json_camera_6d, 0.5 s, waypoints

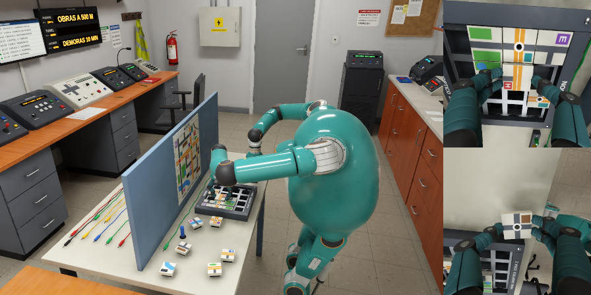R 172 151 1660, 3 90 43, 100 1 -10, 44, tips 0 -31 145, 12 30 147, -12 30 147. L -4 231 1517, 3 91 42, -96 -8 26, 45, tips 0 32 145, 12 -31 146, -12 -31 146. Base. Camera 910, -1 -90 -43
{"right": {"position": [0.172, 0.151, 1.660], "rotation": [0.095, -0.426, 0.900, 0.995, 0.013, -0.099], "gripper": 0.044, "thumb": [0.000, -0.031, 0.145], "index": [0.012, 0.030, 0.147], "middle": [-0.012, 0.030, 0.147]}, "left": {"position": [-0.004, 0.231, 1.517], "rotation": [-0.266, 0.412, -0.871, -0.963, -0.081, 0.256], "gripper": 0.045, "thumb": [0.000, 0.032, 0.145], "index": [0.012, -0.031, 0.146], "middle": [-0.012, -0.031, 0.146]}, "base": [0.000, 0.000, 0.000]}

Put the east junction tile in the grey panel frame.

{"right": {"position": [0.107, 0.141, 1.598], "rotation": [-0.710, -0.291, 0.642, 0.704, -0.327, 0.630], "gripper": 0.030, "thumb": [0.000, -0.017, 0.142], "index": [0.012, 0.020, 0.144], "middle": [-0.012, 0.019, 0.145]}, "left": {"position": [-0.005, 0.219, 1.500], "rotation": [-0.257, 0.413, -0.874, -0.966, -0.080, 0.247], "gripper": 0.069, "thumb": [0.000, 0.044, 0.145], "index": [0.012, -0.042, 0.146], "middle": [-0.012, -0.044, 0.146]}, "base": [0.000, 0.000, 0.000]}
